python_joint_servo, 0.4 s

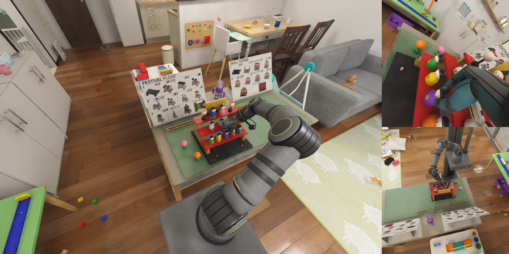R joints 84 47 45 89 5 63 -103, 388 -270 120, -2 -1 -100, 60 80 -2, 9, tips 13 23 104, 13 54 105, 5 37 54. Torso joints 507. Base. Camera 11 124 728, 60 -28 -74, -42 -91 0
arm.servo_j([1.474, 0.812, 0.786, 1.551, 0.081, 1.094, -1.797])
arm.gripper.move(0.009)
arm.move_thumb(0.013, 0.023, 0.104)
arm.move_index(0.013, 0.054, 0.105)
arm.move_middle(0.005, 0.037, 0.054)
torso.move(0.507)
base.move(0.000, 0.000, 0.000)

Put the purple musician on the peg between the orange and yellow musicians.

arm.servo_j([1.476, 0.804, 0.789, 1.552, 0.084, 1.099, -1.794])
arm.gripper.move(0.011)
arm.move_thumb(0.013, 0.022, 0.104)
arm.move_index(0.013, 0.055, 0.105)
arm.move_middle(0.005, 0.037, 0.055)
